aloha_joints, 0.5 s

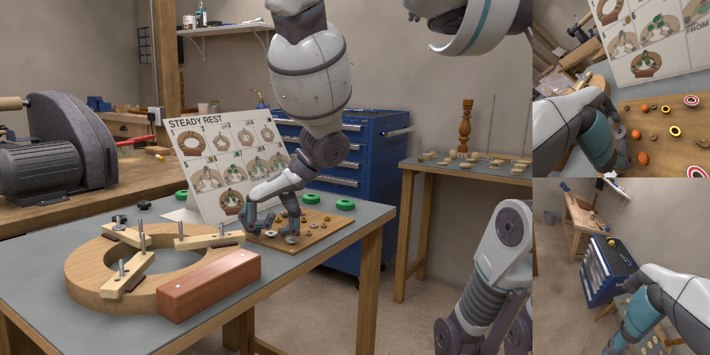R joints 113 22 -60 113 67 -115 78, 599 53 573, 0 0 -100, 100 0 0, 119, tips 21 -14 152, 30 130 154, 6 130 155. L joints 84 131 -144 135 -10 -57 141, 2 610 13, 0 0 -100, -16 -99 0, 23, tips 24 -28 133, 25 -89 136, 9 -54 93. Torso joints 517. Base. Camera -887 663 373, 97 -5 -24, -5 -100 0
[1.469, 2.280, -2.511, 2.361, -0.182, -0.988, 2.458, 0.19, 0.024, -0.028, 0.133, 0.025, -0.089, 0.136, 0.009, -0.054, 0.093, 1.964, 0.376, -1.050, 1.970, 1.164, -2.009, 1.363, 1.00, 0.021, -0.014, 0.152, 0.030, 0.130, 0.154, 0.006, 0.130, 0.155, 0.517, 0.000, 0.000, 0.000]

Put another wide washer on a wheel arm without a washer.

[1.470, 2.280, -2.511, 2.360, -0.181, -0.988, 2.457, 0.12, 0.024, -0.033, 0.133, 0.026, -0.081, 0.136, 0.009, -0.054, 0.093, 1.964, 0.376, -1.050, 1.970, 1.164, -2.009, 1.363, 1.00, 0.021, -0.014, 0.152, 0.030, 0.130, 0.154, 0.006, 0.130, 0.155, 0.517, 0.000, 0.000, 0.000]
